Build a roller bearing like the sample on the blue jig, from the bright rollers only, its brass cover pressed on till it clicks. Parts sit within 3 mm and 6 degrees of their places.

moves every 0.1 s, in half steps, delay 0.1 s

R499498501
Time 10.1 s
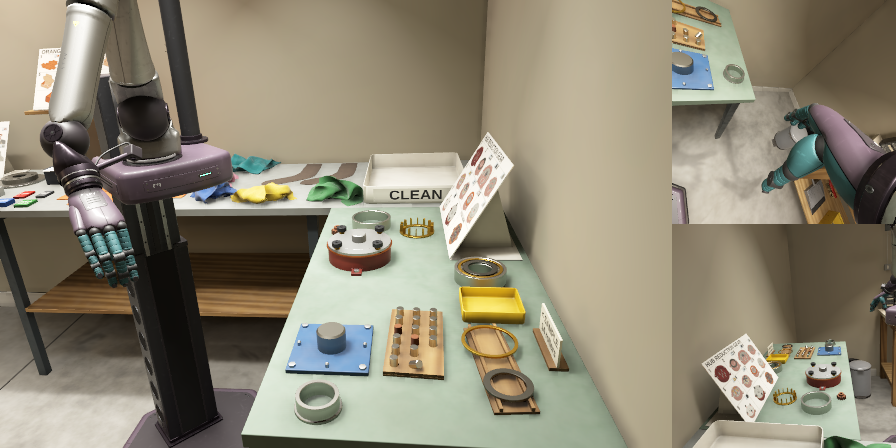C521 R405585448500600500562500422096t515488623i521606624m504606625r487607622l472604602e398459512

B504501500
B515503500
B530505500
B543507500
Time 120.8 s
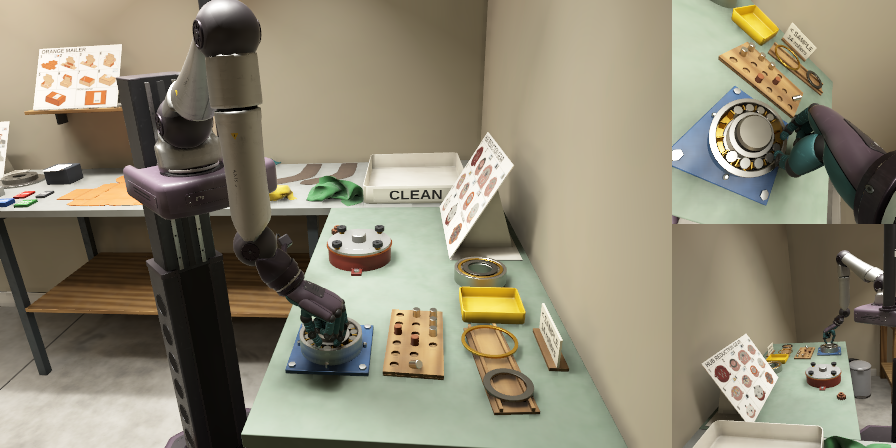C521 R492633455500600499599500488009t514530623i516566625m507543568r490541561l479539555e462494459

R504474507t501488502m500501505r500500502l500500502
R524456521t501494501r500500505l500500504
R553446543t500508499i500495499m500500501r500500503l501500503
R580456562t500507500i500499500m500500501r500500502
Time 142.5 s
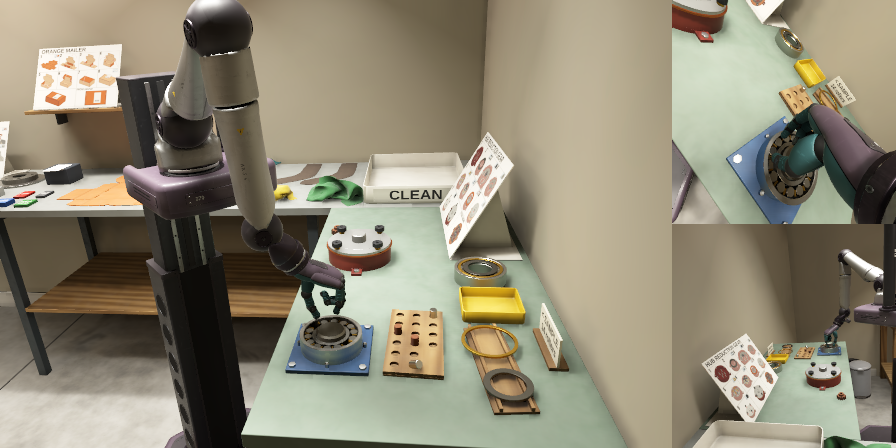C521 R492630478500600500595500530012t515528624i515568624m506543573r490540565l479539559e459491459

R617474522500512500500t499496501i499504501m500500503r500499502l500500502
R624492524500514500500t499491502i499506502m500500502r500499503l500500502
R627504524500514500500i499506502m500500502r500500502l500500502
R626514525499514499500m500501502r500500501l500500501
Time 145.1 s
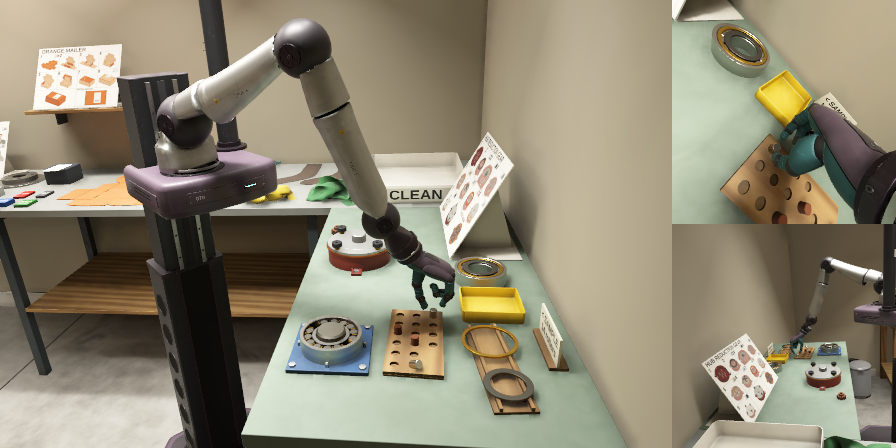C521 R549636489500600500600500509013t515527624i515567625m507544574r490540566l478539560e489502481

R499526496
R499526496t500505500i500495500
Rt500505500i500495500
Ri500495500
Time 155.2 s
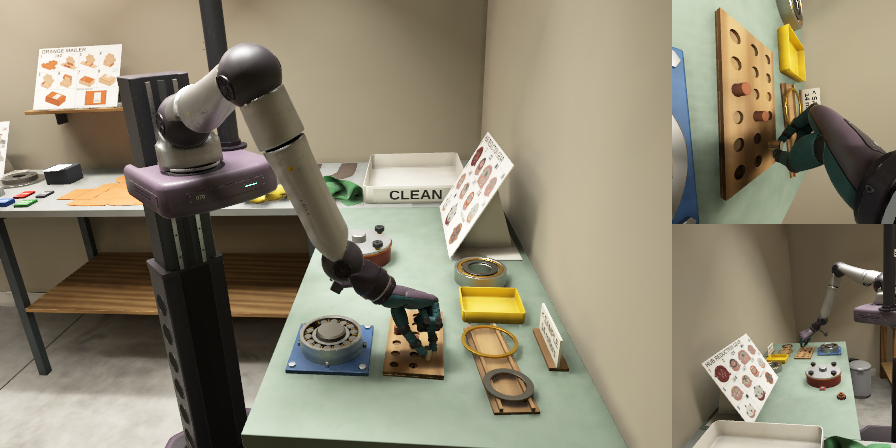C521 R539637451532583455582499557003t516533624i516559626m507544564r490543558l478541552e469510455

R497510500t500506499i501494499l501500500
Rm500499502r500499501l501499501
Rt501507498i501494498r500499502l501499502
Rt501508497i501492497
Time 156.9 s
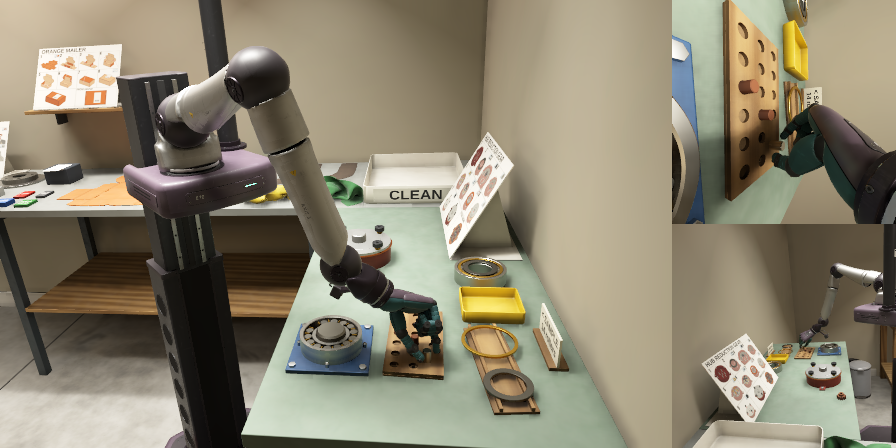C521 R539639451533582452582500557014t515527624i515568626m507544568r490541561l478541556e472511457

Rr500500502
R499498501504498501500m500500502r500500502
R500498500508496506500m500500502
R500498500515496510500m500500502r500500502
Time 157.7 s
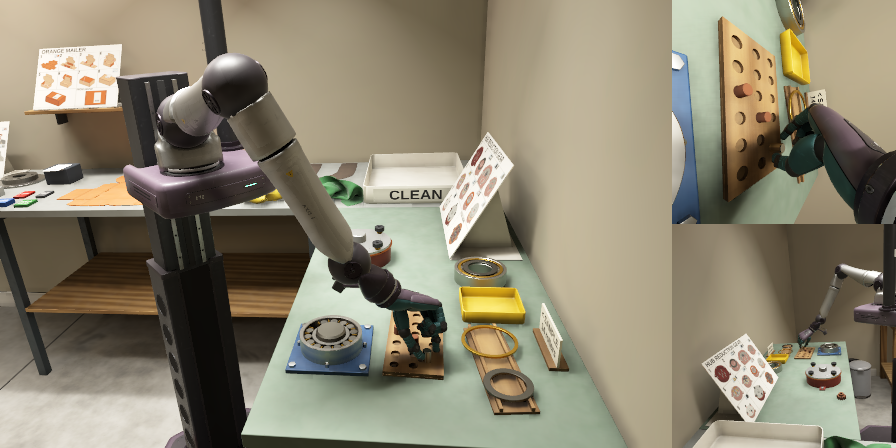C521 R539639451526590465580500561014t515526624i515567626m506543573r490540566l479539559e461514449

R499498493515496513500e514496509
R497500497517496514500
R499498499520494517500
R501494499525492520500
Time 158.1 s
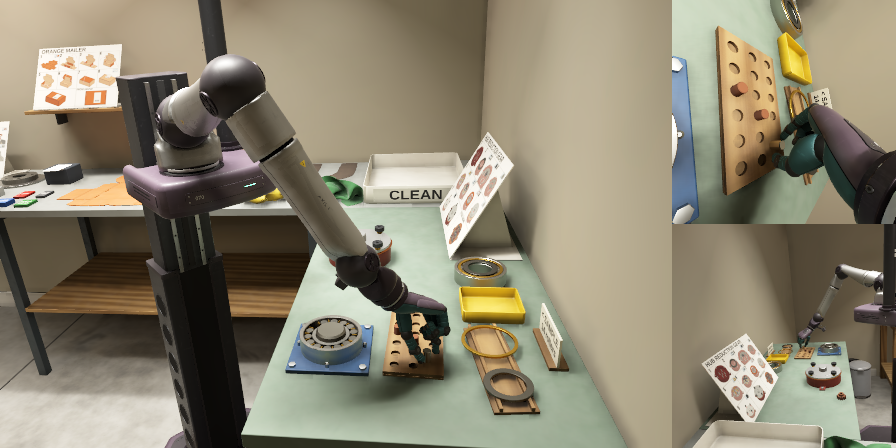C521 R539639450521594473578501562014t515526624i515567626m506543574r490540566l479539559e463514450

R503494497529490524500
R501494496531490526500
R499496496527492524500
R497496497521494519500
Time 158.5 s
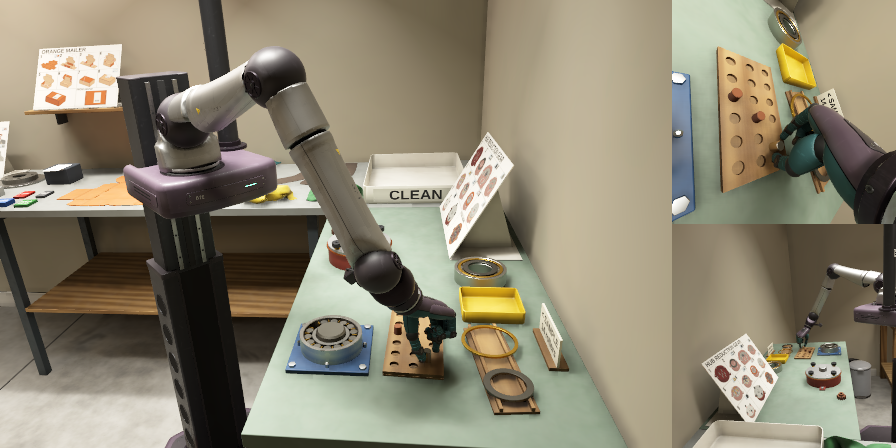C521 R540638450508599491574500567014t515526624i515567626m506543574r490540566l479539559e478512462

R497498497515496513500
R499498499
R497498500504498504500
hold
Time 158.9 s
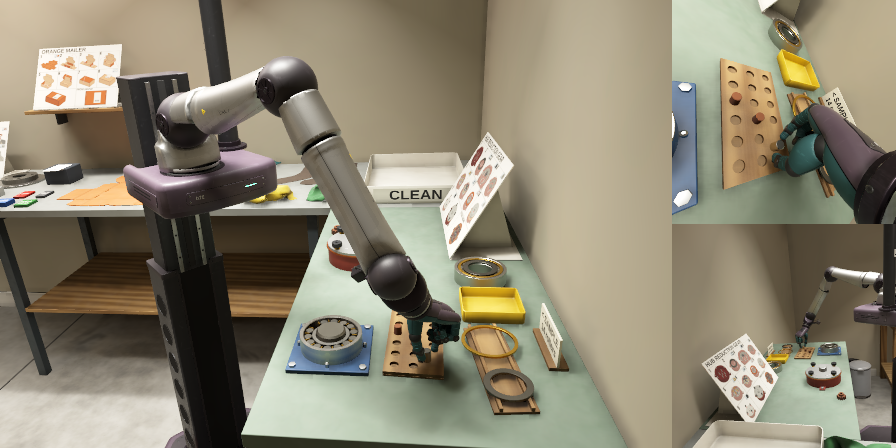C521 R540638450501600499573500569014t515526624i515567626m506543574r490540566l479539559e482516465

hold
hold
R499498501t500505500i500493500
R497498503
Rt500505500i501492499
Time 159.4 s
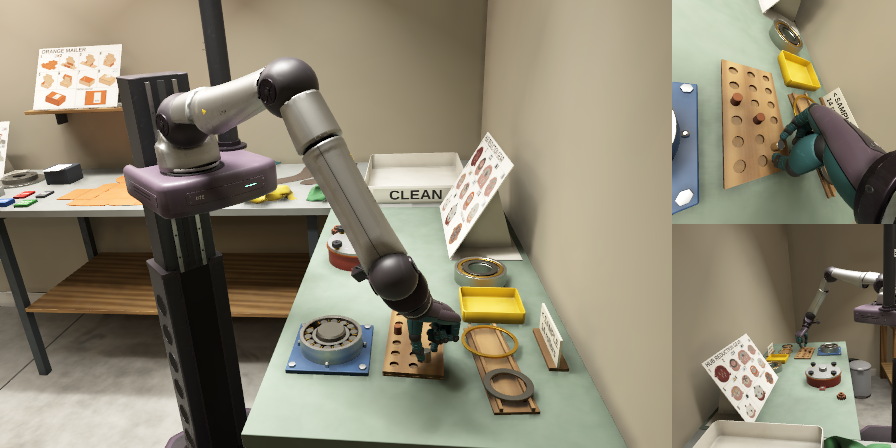C521 R540638450500600500572501569012t515527624i515565626m506543574r490540566l479539559e483516465

Rt500504500i501493499
Rt500502500i500497500
R496496501t501504499i501495499r500500499
R487482507t501508497i501491497m500500497r500500497l500500498
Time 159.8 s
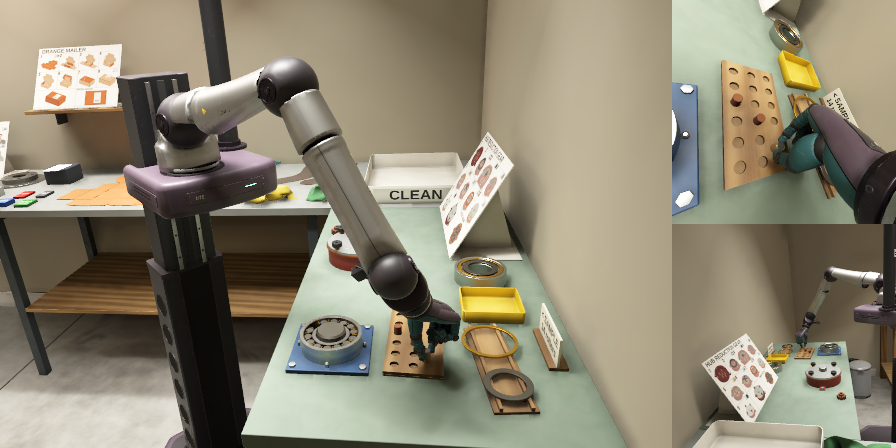C521 R539638451500600500572500569005t515531625i516559626m506544574r490540566l479539559e483516465

R476466515t501512496i502488495e482458498
R450452532i502489496m500500497r500500497l501500497
R425446546t501513497i502489496m500500497r500500497
R403452556m500500497r500500497l501501498
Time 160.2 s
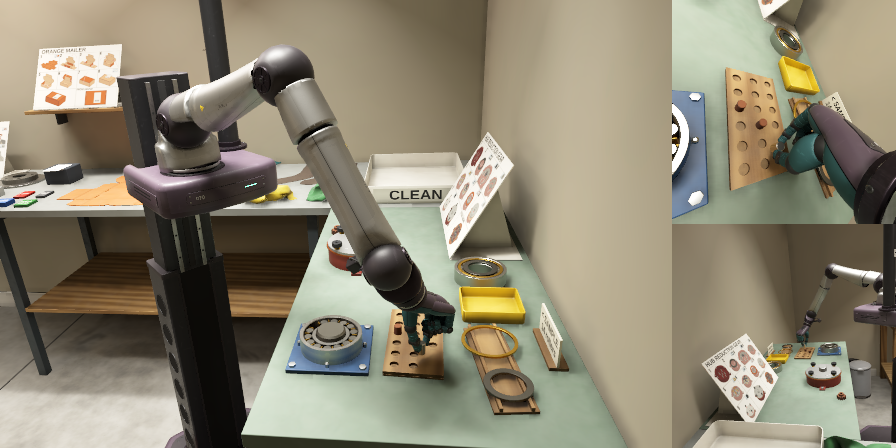C521 R536634453500600499572501569004t515532624i516558625m507544571r490540563l479539557e480510465

R392460558m500500497r500500497l500500498
R386472555
R383478553t501512496i502488496m500500497r500501497l500500498e437446484
R382486548
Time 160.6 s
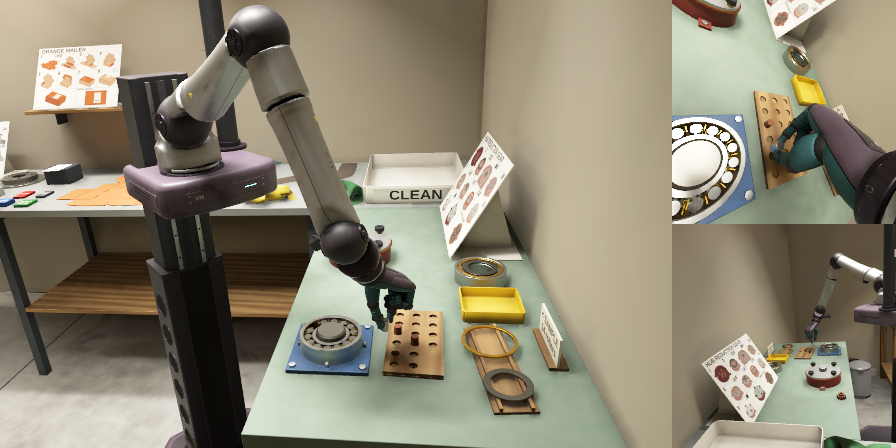C521 R519627462500600499572500569004t515532624i516558625m507544568r490540560l479540554e471495465

R381490547
R384498544m500500497r500501498l500501498
R392504541
R415510533
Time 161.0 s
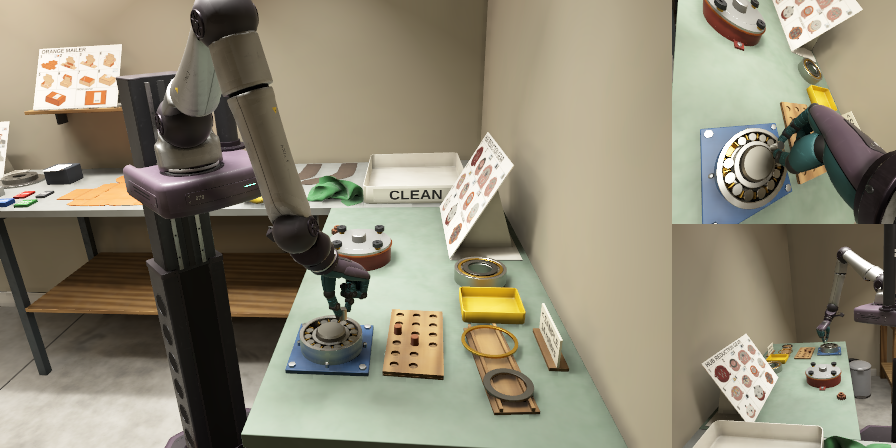C521 R498625470500600499572500569003t515532624i516558626m507544565r490541557l479540552e460488461

R440514525m500501499r499501499l500501499
R466516514
R483514505
hold
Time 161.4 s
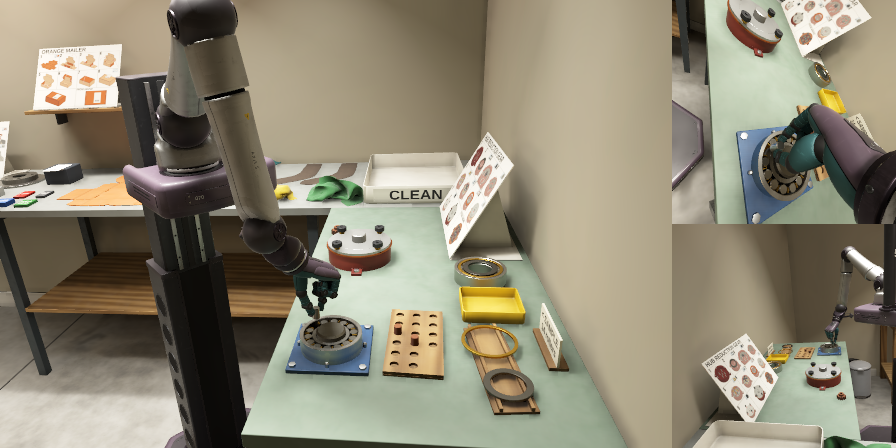C521 R486627475500600499572500569004t515533624i516558626m507545563r490542556l478542551e453489457

hold
R499500501
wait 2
R500502500
R501506499
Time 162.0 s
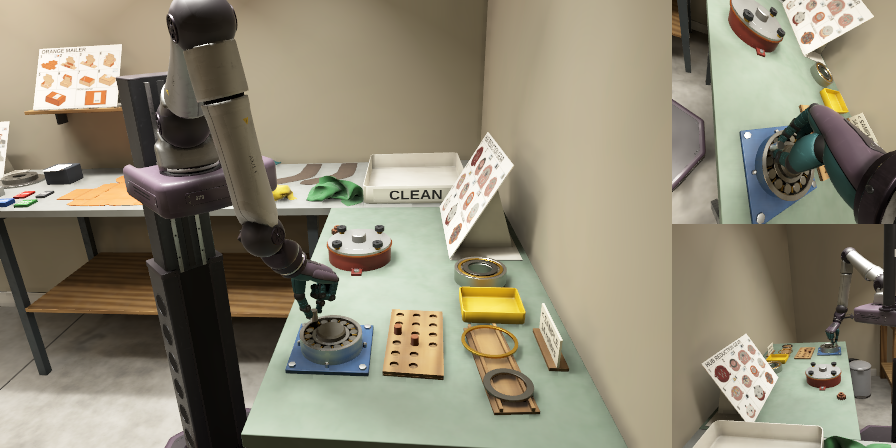C521 R486628475500600500572500569004t515533624i516558626m507545563r490543556l478542551e453490456

R500516500
R500526500
R497528500e495530480
R497522500
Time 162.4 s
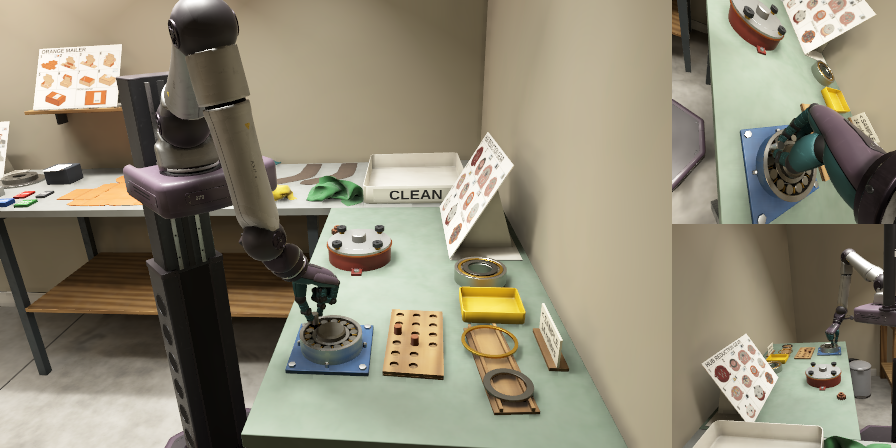C521 R486631475500600500572501569004t515533624i516558626m507545563r490543556l478542551e454492455

hold
R497504500
Rt502511497r500501500
hold
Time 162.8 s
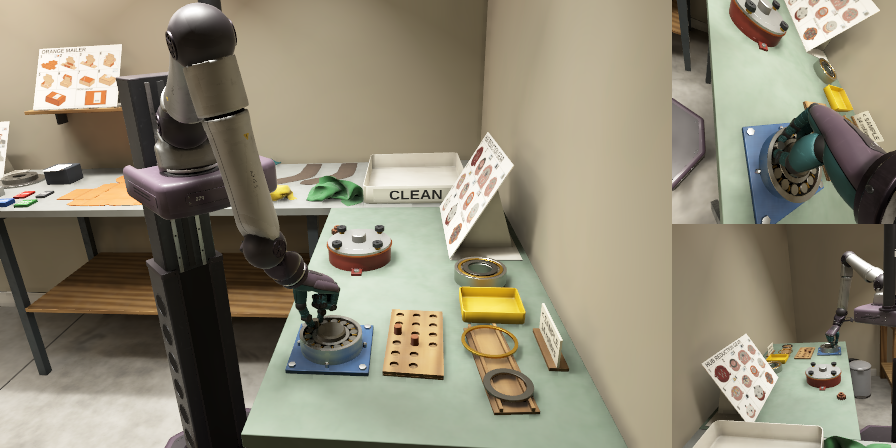C521 R486634475500600500572500569004t515533624i516558626m507545563r490543556l478542551e453495453

hold
Rt501506498i501494498
Rt499500500i500499500r500499500
Rt500498500i500502500
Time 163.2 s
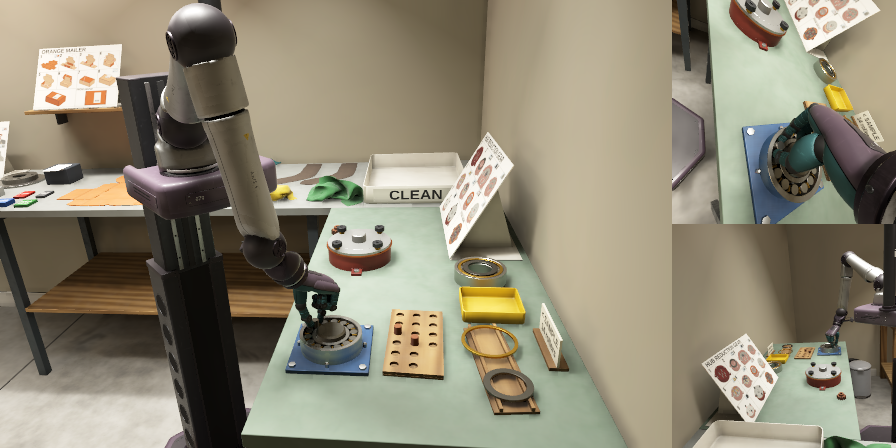C521 R486634475500600500572500569004t515532624i516558626m507545563r490543556l478542551e453496453

Rt500496500i500504500
Rt500494500i499509500m500500502r500499502l500499501
Rt500494500i499509500m500497504r500497503l501498505
Rt500495500i498509500m500500505r500499506l500499504
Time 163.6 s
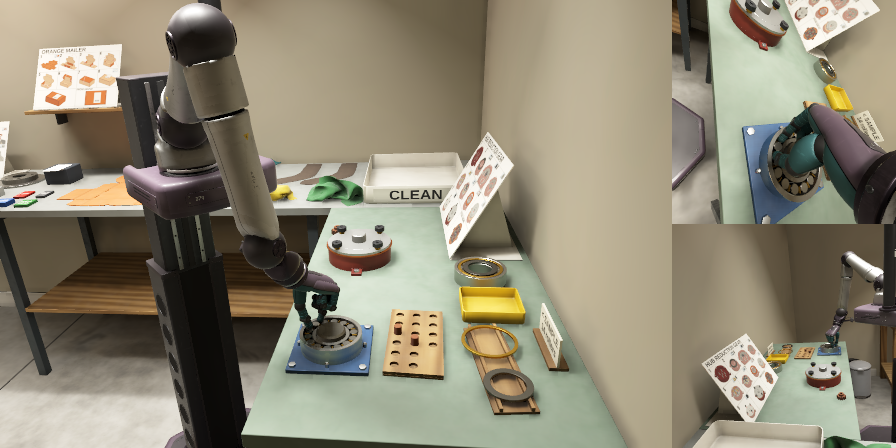C521 R486634475500600500572500569012t515527624i516563625m507545564r490542557l478541551e453495453

Ri498507500m500498505r500499504l501498504
R499492501m499500507r500500503l501499504
R497482503t501503500i501498500r500500505l501499504
R497470503t501508499i501492499m500501502r500501502l500501501
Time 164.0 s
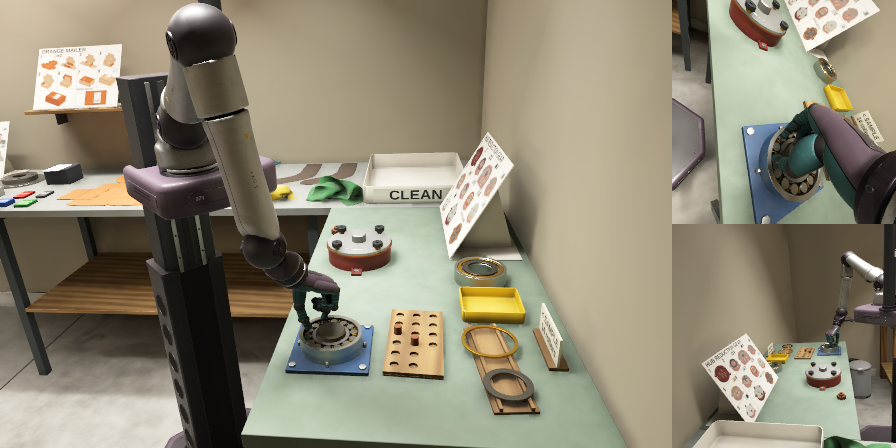C521 R486634474500600500572500569017t514525624i514570625m507543570r490540562l479539557e453495453

R499466501t501510498i502489498m500500497r500501498l500501498
R499472501t501508498i501491498r500500497l501500497
R499482501t499496501i499504501m500500502r500500502l500500502
Rt499493502m500501504r500500502l500500502
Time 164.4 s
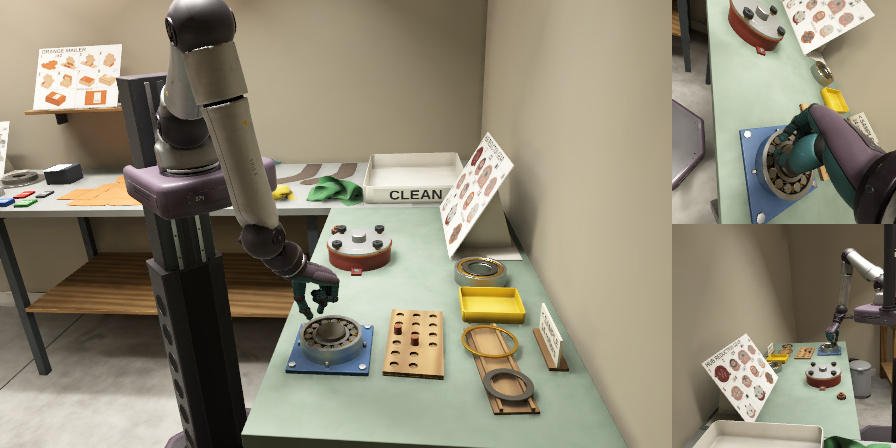C521 R486629475500600499572501569003t516534622i516560624m506543570r490541562l479539556e453490456

Rr500500502l500500502
Rr500500502l500500501
Rm500500501
Rt500498500i500503500m500500501
Rt500484502i500519500m499504512r499501504l500500501
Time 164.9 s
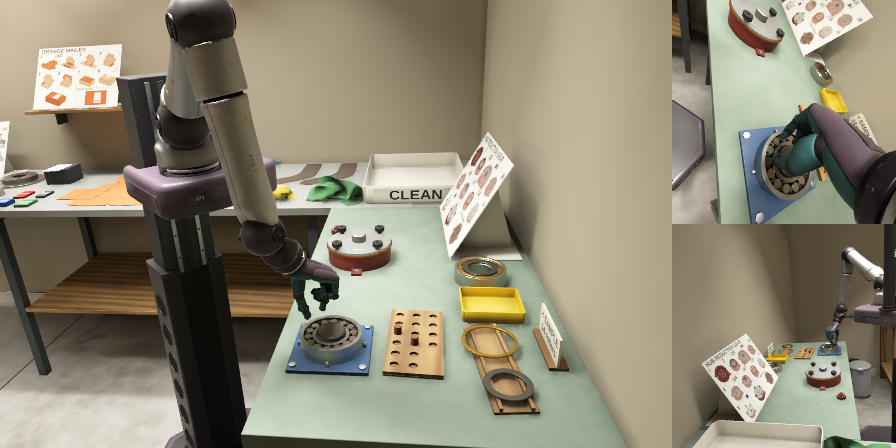C521 R486628475500600500572500569014t515527624i515567625m506543574r490540566l478539559e453490457

Rt499463499i499537496m498527535r498507526l501500517
Rt500449488i504551485m497564538r496543547l497519540
Rt501457483i504538485m499578519r499580535l492561538
Rt499475485m500555500r500578510l490580509
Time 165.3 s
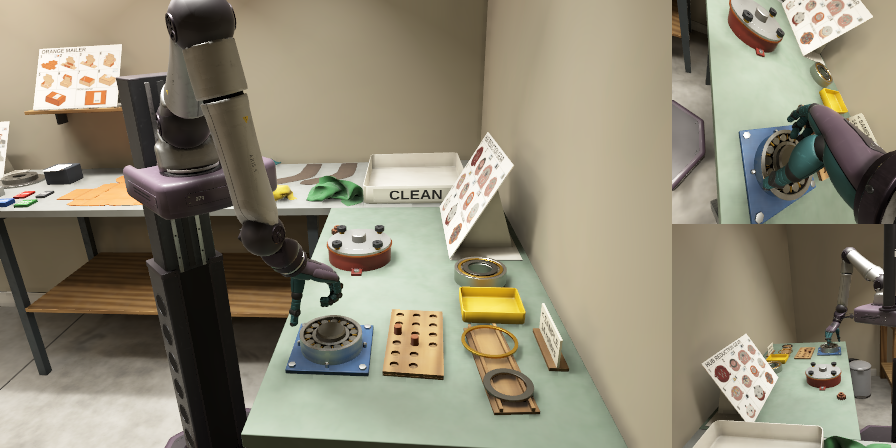C521 R486628475500600500572500569096t515483620i517614617m504587616r490564608l477547592e453490457

Rt500489491i503511493r499541493
Rm500510495r500513494l499528480
Rt501497497r499508495
R509494494501504499500t501506506i501487510m500490509r499493508l503489510
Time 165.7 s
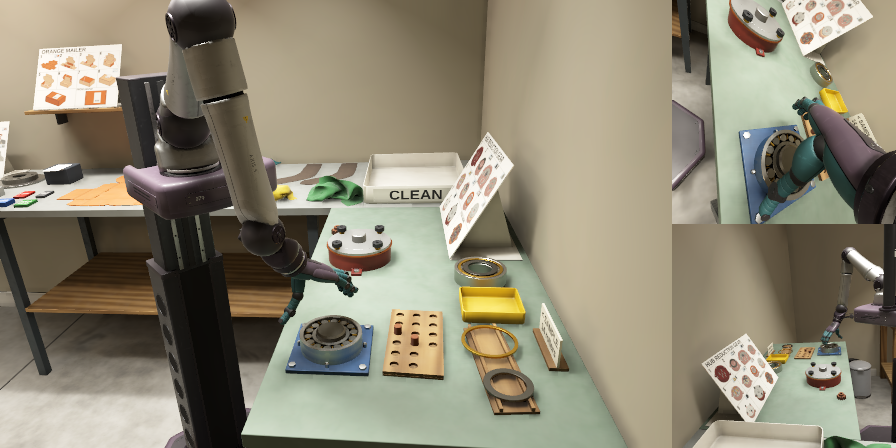C521 R486628475500600500572500569096t515465607i521630607m504630609r488627607l470621588e453490457

R526482486501508499500t500512510m500488510r500491509l502488511
R554476469500516500500t500512509i500486510m500487509r500488509l501488510
R584476454500524500500t500509505i500487508m500487508r500486508l500490507
R609486443500530500500i500488507m500488507r500486506e539506517
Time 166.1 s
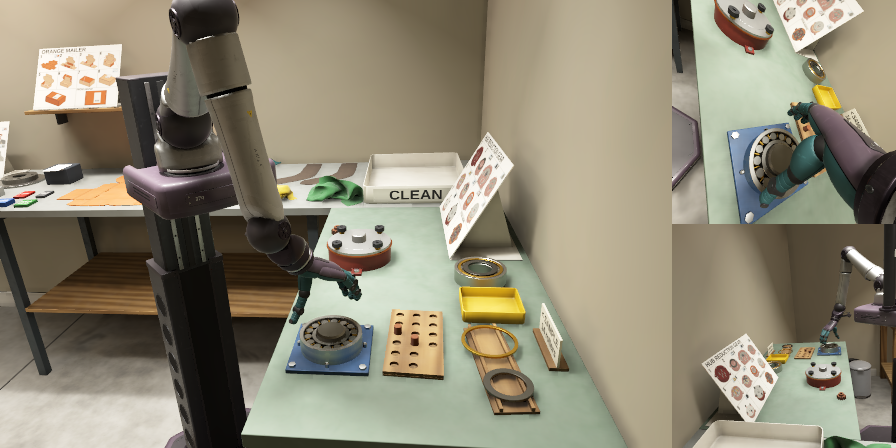C521 R492625471500600500576500565096t515476617i521615619m504616619r488616616l472608600e454488458

R619494436500532500500t500503501i500488505m500488504r500488504e544518513
R622500436499534499500t500504502i500494502m500495501r500496501e548528509
R621504435499534499500t500507504m500496500r500497500e552534510
R621508435499534499500t500508504i500499500e555540510
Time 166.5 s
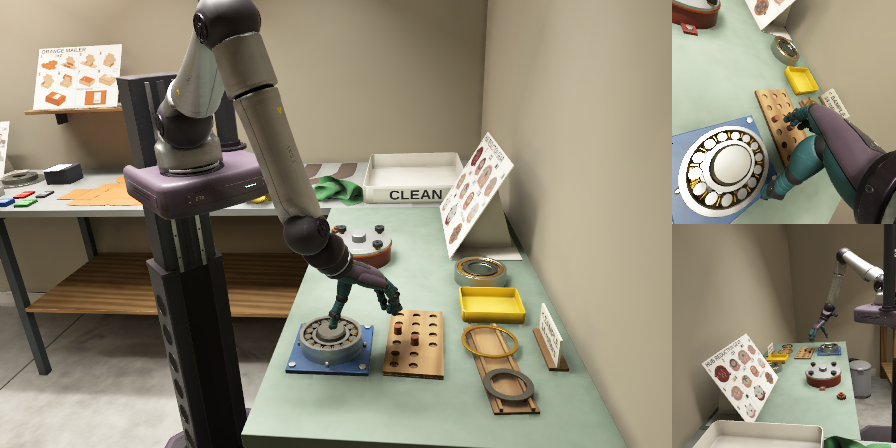C521 R513624461500600500587500549096t515482620i521602625m504604625r488603622l472602604e462490461

R621512435499534499500t500506502e558548513
R621514435499534499500t500504501i500496502m500497501e561554516
R621516435499534499500t500500501i500500501m500499500e563560519
R619518433499534499500t500501501e565566523
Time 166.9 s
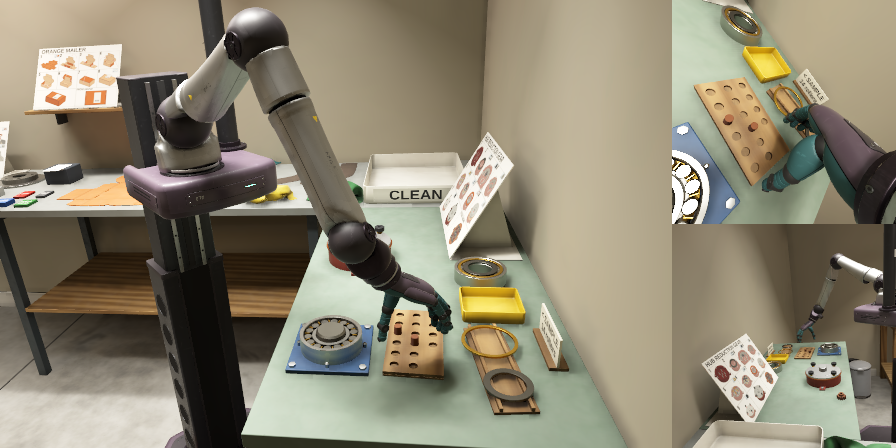C521 R537627448500600500596500527096t515489623i521600626m504600625r488601621l472602604e475500465

R619522433499534499500t500502501m500501500e568578526
R618528435499534499500i500503499e566588530
R614534436499532499500t500506502i500501500m500499501
R600536444499528499500t500502500i500502499m500499500
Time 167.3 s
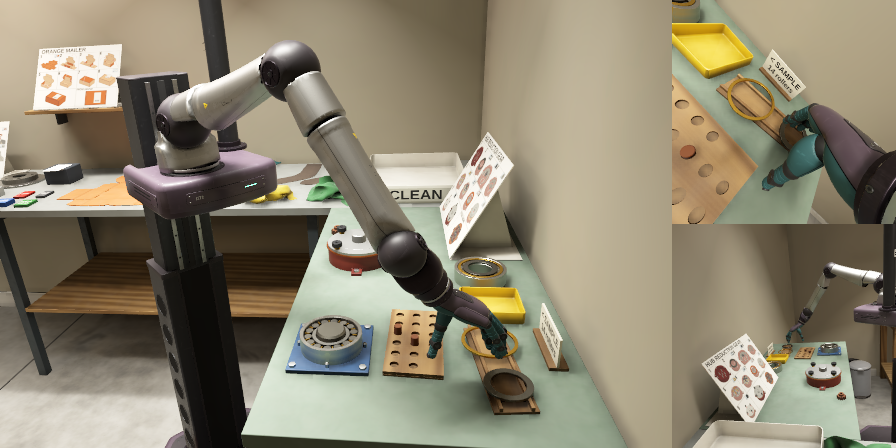C521 R556631438500600501600500510095t515491624i521600626m504601625r488601621l472602604e484510469

R577536458499522499500t500504501m500499500
R548530472499514499500t500498500m500501500
R523522486m500501500
R506512492
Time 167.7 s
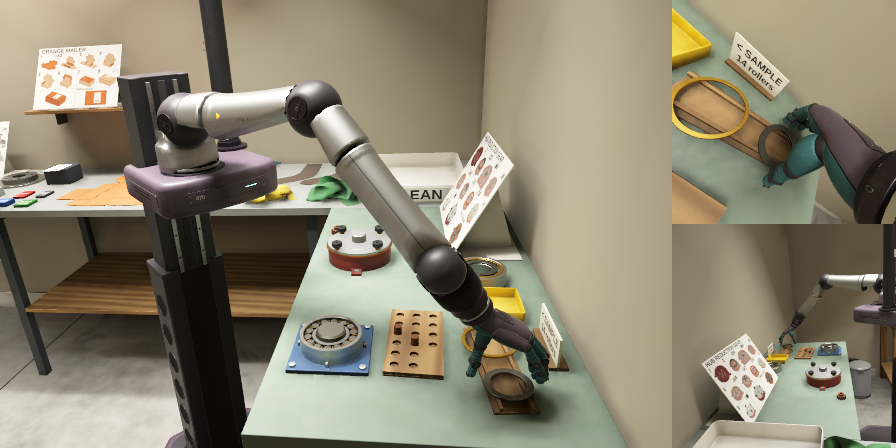C521 R569637431500600501600500498093t515493625i521601625m504601626r488601621l472602604e492527474

R500506497499502499500
R497502500
hold
hold
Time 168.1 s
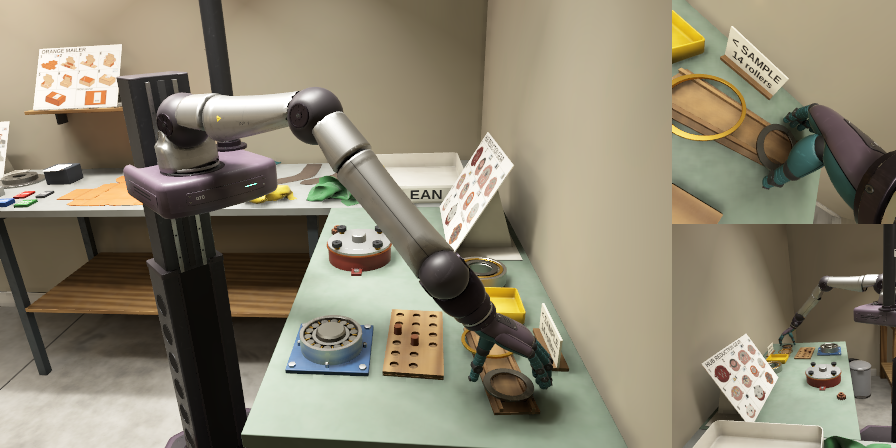C521 R570638431500600500600500496094t515492624i521602625m504601626r488601621l472602604e492530474

hold
hold
hold
R494498500
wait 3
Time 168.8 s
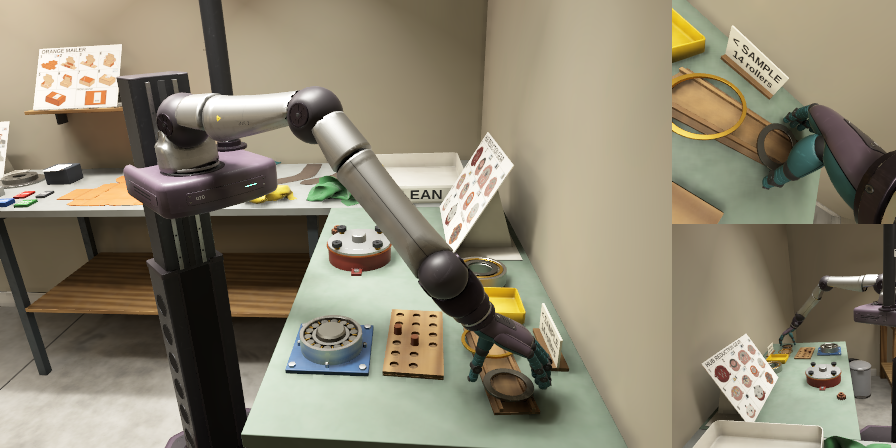C521 R570638431500600500600500496094t515492624i521602625m504601626r488601621l472602604e492529474

R499506499
R497514497
R497520497
R497520497
hold
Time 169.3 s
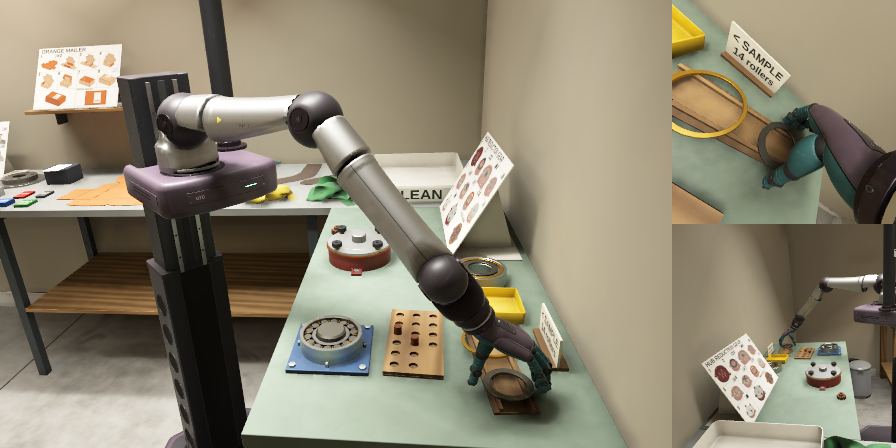C521 R570640430500600500600500496094t515492624i521602625m504601626r488601621l472602604e492532474

R497506500
hold
R497498500
hold
Rt500499499
Rt501504501
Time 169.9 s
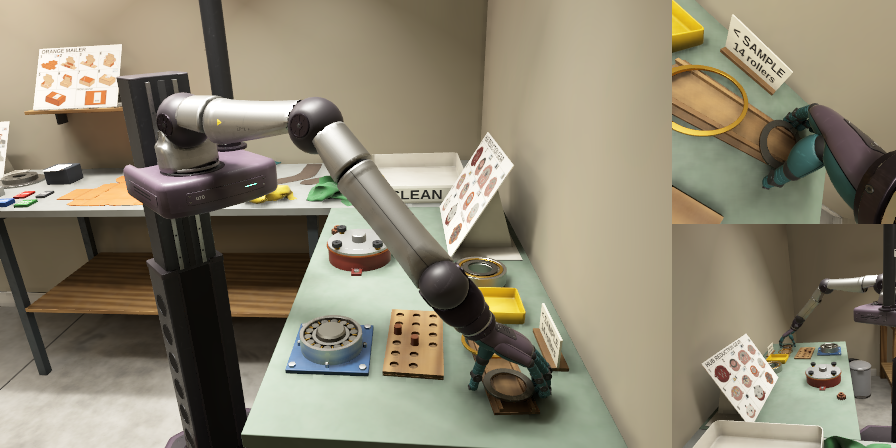C521 R570642430500600500600500496094t515492624i521602625m504601626r488601621l472602604e492534474

Rt501513502
Rt500510502
Rt500511502
Rt501510501
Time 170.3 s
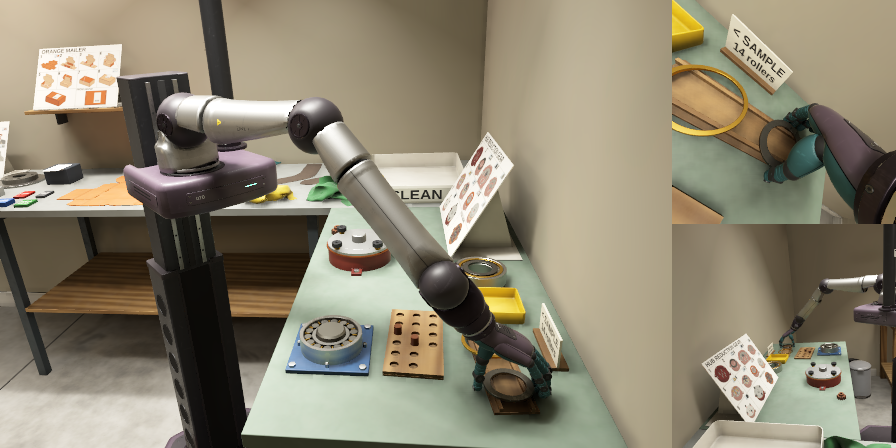C521 R570642430500600500600500496085t516502626i521602625m504601626r488601621l472602604e492534474

Rt501510501
Rt500510501
Rt500510501i500498501
Rt499508500i500497501m500498500
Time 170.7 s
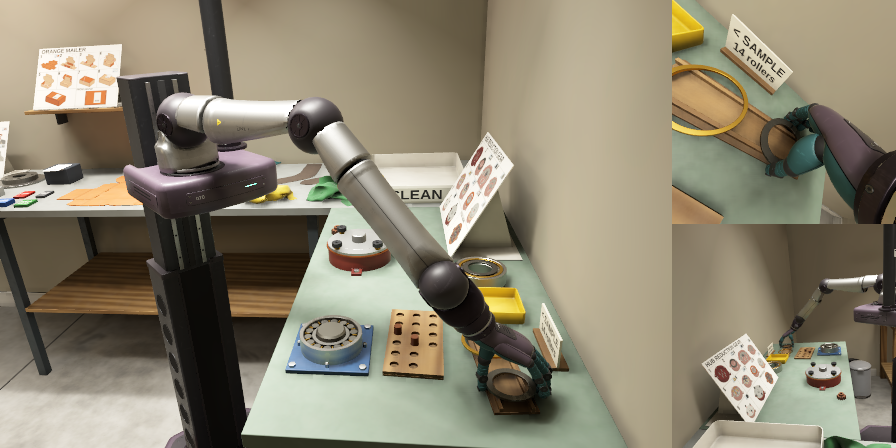C521 R570642430500600500600500496080t516508627i521604625m504602625r488601621l472602604e492534474

Ri500495501
Rt500506500
hold
hold
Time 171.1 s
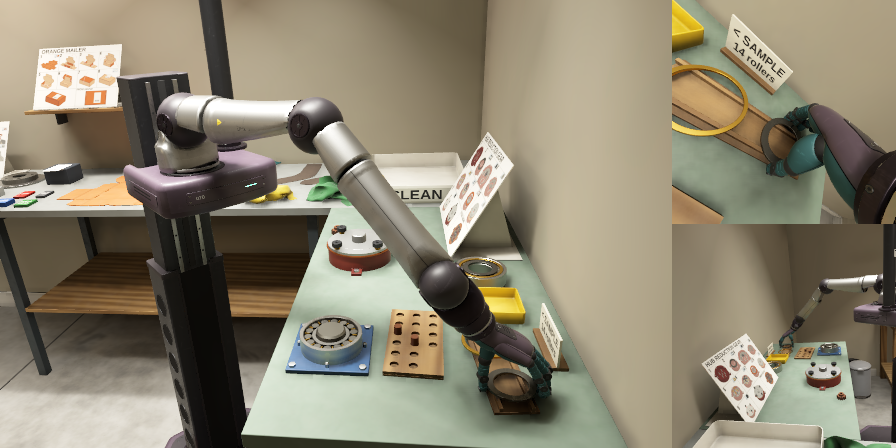C521 R570642430500600500600500496079t516509627i521604624m504603625r488601621l472602604e492534474

R491484503
R482472507
R453456521
R423452536e462390476
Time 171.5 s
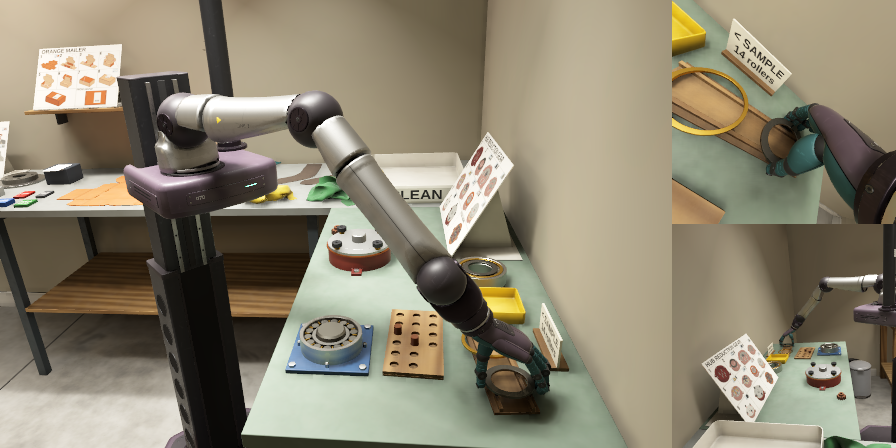C521 R568640430500600500600500496079t516509627i521603624m504603625r488601621l472602604e492531474

R396452548e440378461
R382458557e421388451
R378466561e407408442
R376472562
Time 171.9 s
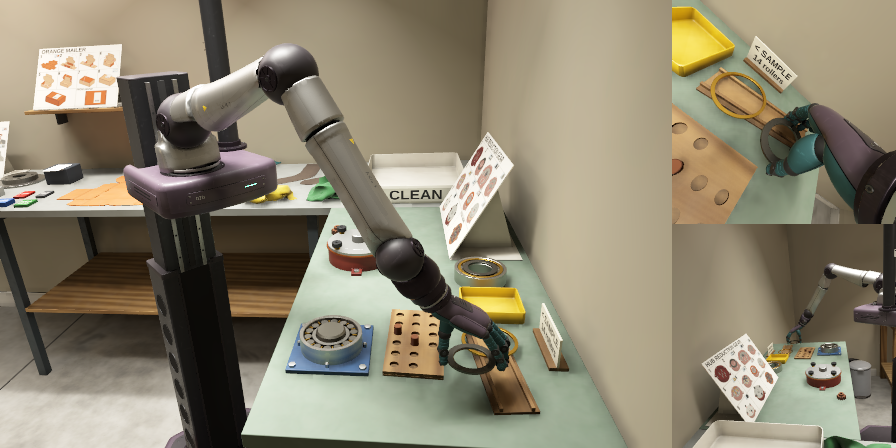C521 R551632438501600500600499496079t516509627i521603624m504603625r488601621l472602604e483511467

R379476560
R379480560
R381484561
R378486564
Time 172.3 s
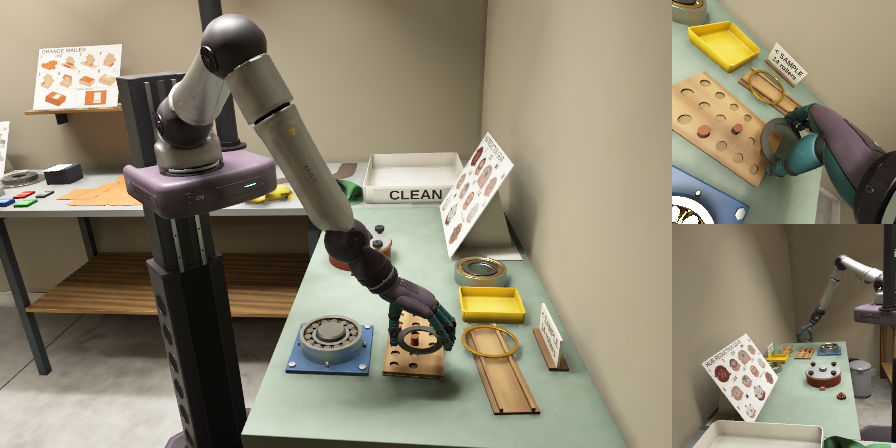C521 R530628448501600500600499496079t516509627i521603624m504603625r488601621l472602604e464500457

R378488564
R374492559
R376498557
R381504555
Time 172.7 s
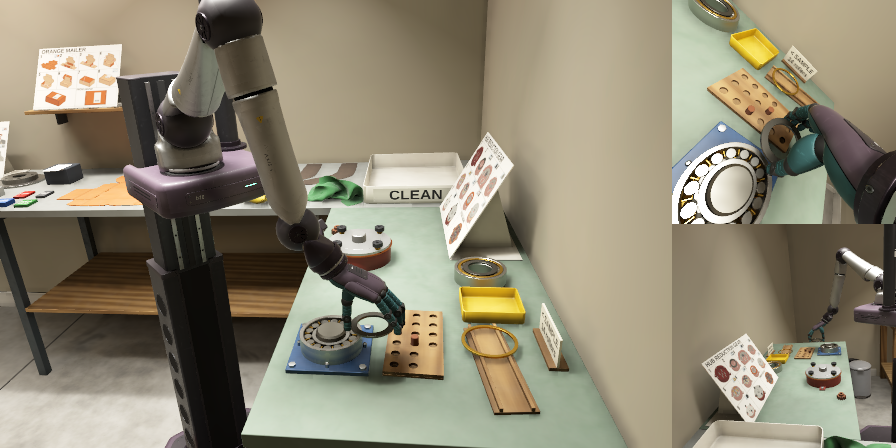C521 R506626460501600500600499496079t516509627i521603624m504603625r488601621l472602604e462489462

R401510547e503500503
R425516537e507512496
R455518522e509516494
R477516511e506516492
